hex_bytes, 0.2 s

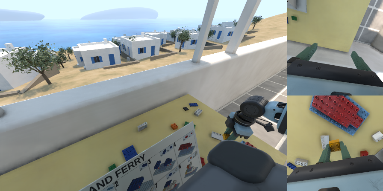R 429 492 311, -1 100 1, -29 0 -96, 30. L -490 179 15, 0 100 1, -86 0 -51, 110. Base. Head -31 37. Camera 578, 0 60 80, 100 0 0

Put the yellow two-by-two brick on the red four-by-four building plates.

A3A7968408067FFB73FF5800800800800800800000800800800800800
